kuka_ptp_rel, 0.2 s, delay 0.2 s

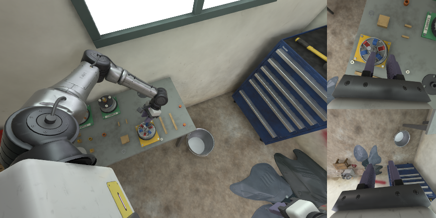R joints 98 56 -105 129 -92 80 -98, 400 -230 429, 1 0 -100, 16 99 1, 35. L joints 42 57 -87 96 85 -86 29, 286 349 136, -62 -2 -78, 12 99 -11, 30. Torso joints 572. Base. Head 54 65. Camera 195 49 899, 25 34 -91, 81 -58 0

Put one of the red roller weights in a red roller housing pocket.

L: PTP_REL {A1 -1.42, A2 1.84, A3 0.06, A4 0.60, A5 -4.96, A6 6.37, A7 -4.79}
